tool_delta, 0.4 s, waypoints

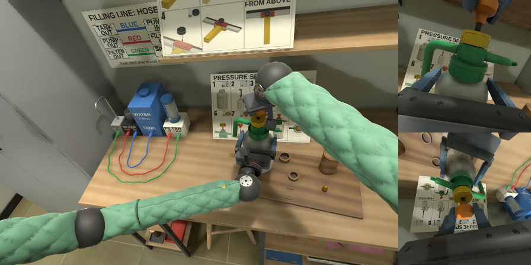R 91 533 549, -10 88 47, -98 0 -20, 38. L 89 659 545, 33 -1 94, 94 0 -33, 104. Base. Camera 842, -14 73 67, 98 19 0

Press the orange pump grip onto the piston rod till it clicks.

R494499493500501500488 L497500501500499500486 B500500500
